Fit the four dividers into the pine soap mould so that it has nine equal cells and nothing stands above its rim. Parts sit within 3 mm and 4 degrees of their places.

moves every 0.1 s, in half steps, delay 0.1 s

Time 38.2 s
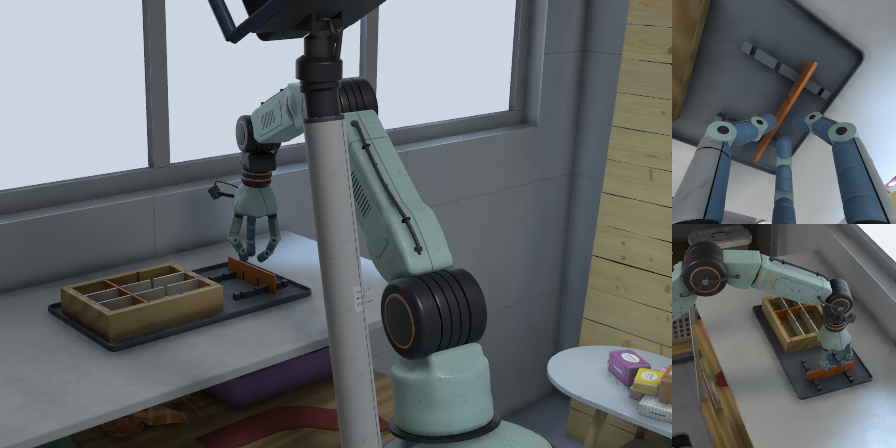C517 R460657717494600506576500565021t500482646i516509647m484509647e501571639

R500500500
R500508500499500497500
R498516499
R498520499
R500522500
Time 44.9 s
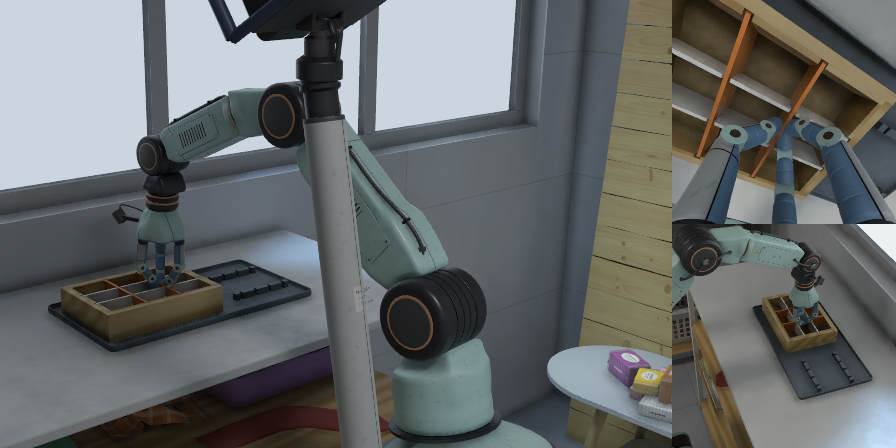C517 R419661682494600505576502565000t500490647i505504646m495504646e485570625

Rt500515492i487489490m513489490
Rt500501500i499500500m501500500
R500500500t500498500i502501500m498501500
Rt500496500i503502500m497502500
Rt500492499i508504499m491504499
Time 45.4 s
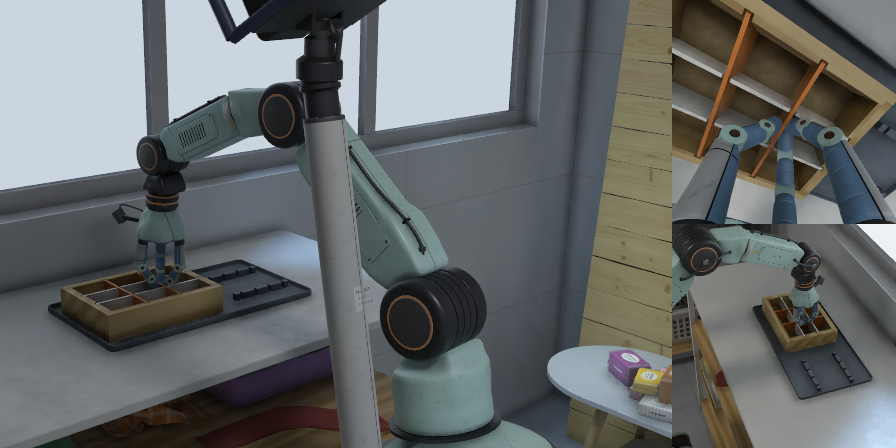C517 R419661682494600505576502565004t500488647i507506647m493506647e485570625

Rt500491499i508503500m489505500
Rt500496499m488505500
Ri507502502m487505502
R502492501i507502502m487504503
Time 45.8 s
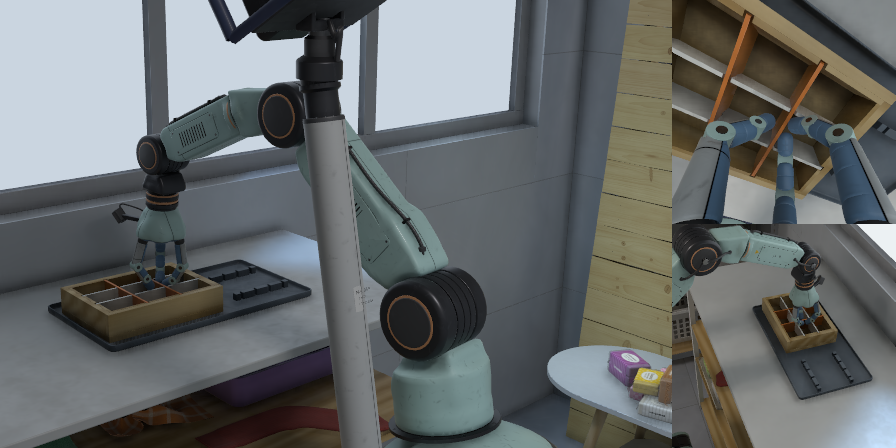C517 R419660682494600505576502565015t500480646i511508645m489508643e485570625

R502472501i508502502m487504504
R503452497505500504500i506502502m489503504
R507438492512500509500i501501500m497501502
R513438488518500513500i498500500m505498501
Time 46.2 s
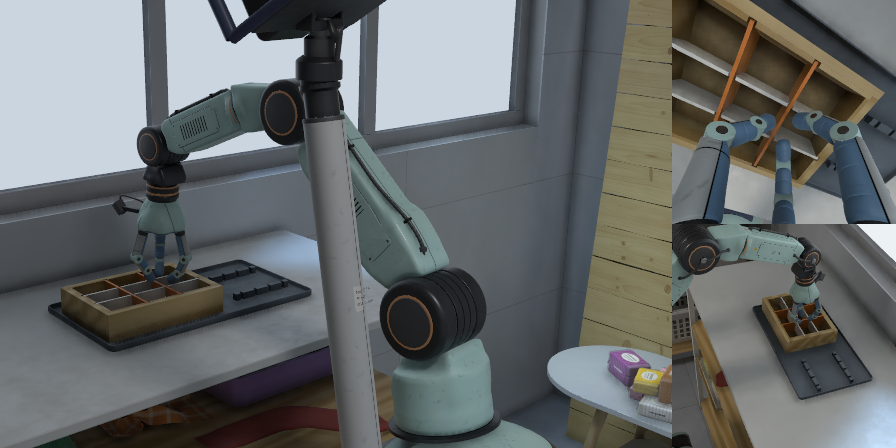C517 R419653681492599508576502565028t500481646i519510647m477512647e489565622

R516452487523500517500m507497499
R516460485525500520500m506498499
R517464483525500520500
R518464481526500521500
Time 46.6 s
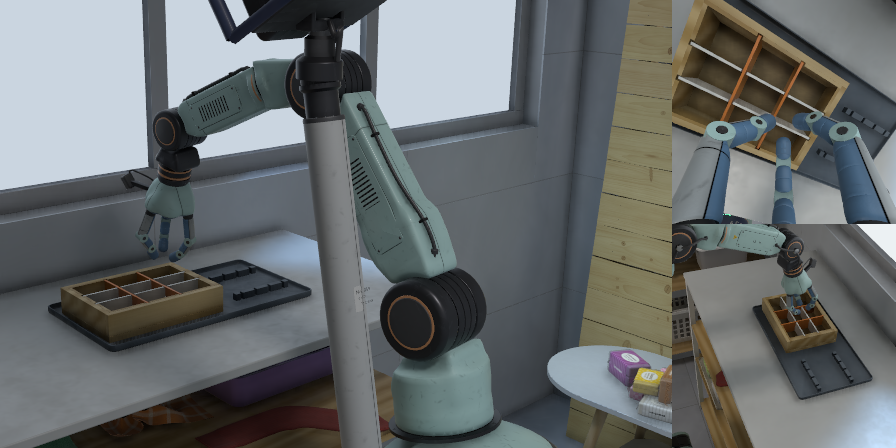C517 R422642679479595524576501565023t500481646i517510647m483510647e501553611

R517464483526500521500
R519466484525500520500
R516470485521500519500
R513474488518500515500
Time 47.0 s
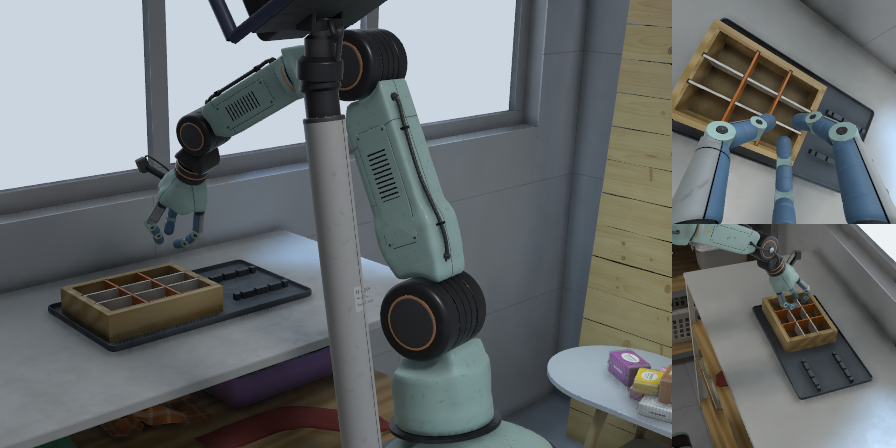C517 R426635676465584542576500565022t500481646i516510647m483510647e513546601

R510480491515500512500
R504488495510500508500
R501496498
R500500500
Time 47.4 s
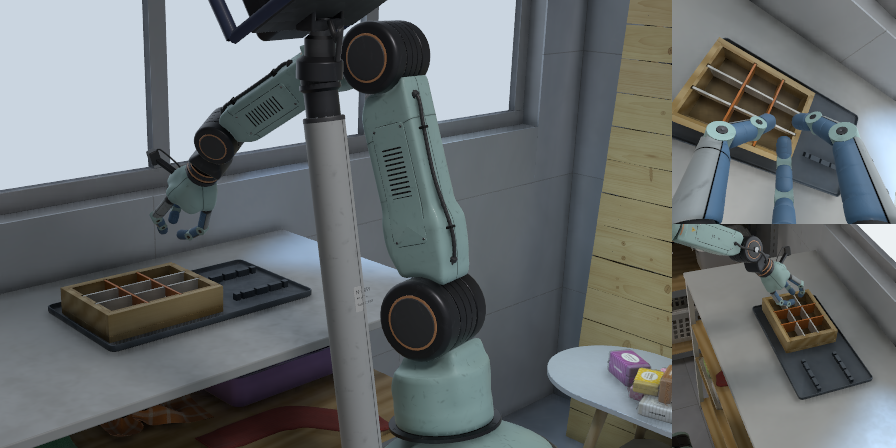C517 R427631674458576549576500565022t500481646i516510647m483510647e517545598

hold
hold
hold
hold
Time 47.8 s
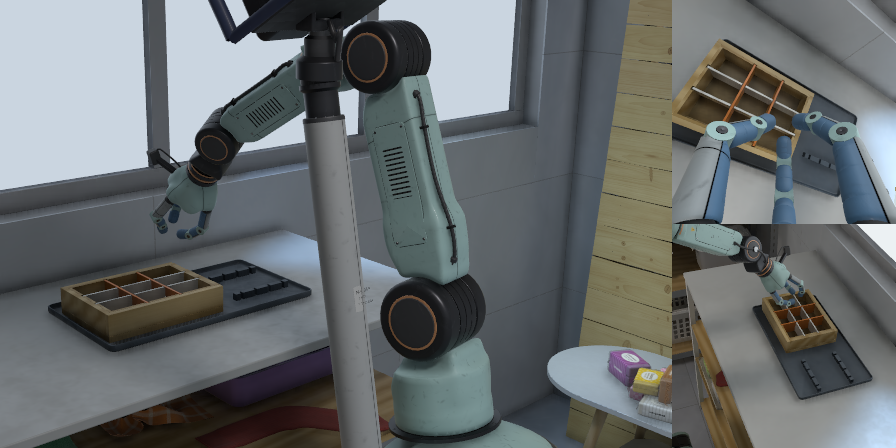C517 R427631674458576549576500565022t500481646i516510647m483510647e517545598

hold
hold
hold
hold
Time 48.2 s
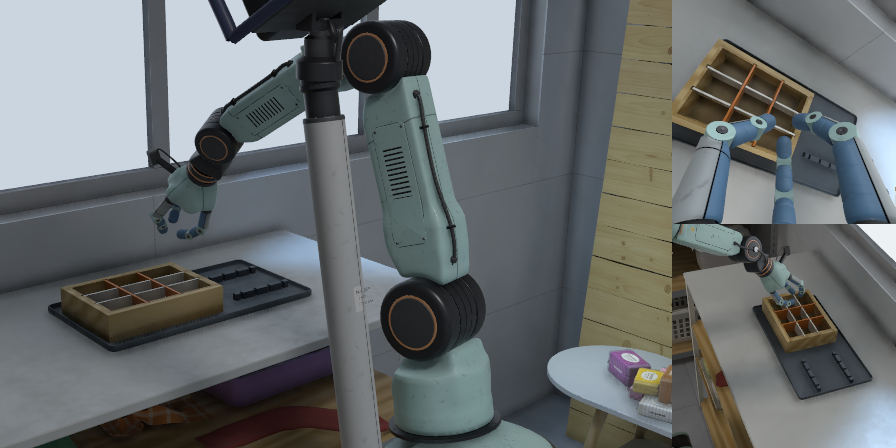C517 R427631674458576549576500565022t500481646i516510647m483510647e517545598

done
